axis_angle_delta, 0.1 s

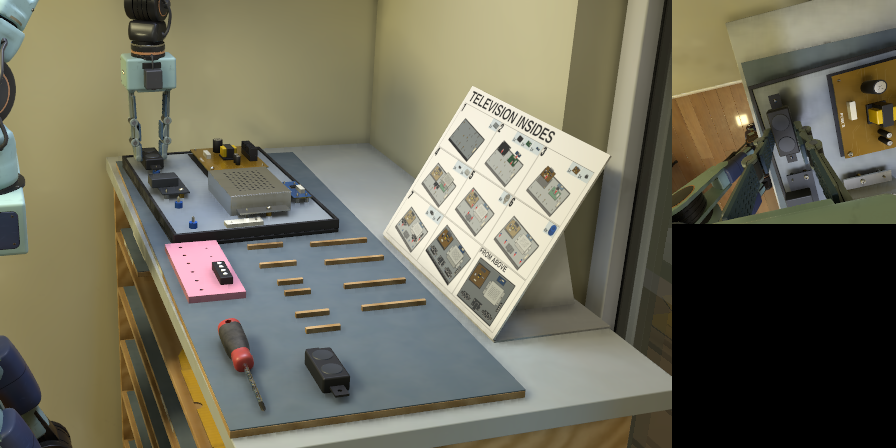R 354 380 74, 0 0 -100, 100 5 0, 35. Base. Camera 57 -1533 644, 32 88 -35, 95 -32 4

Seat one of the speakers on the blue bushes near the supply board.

position: 0.0 0.0 -0.5; rotation: 0.87 -0.49 0.10 0.1; gripper: 2.7
base: 0.0 0.0 0.0
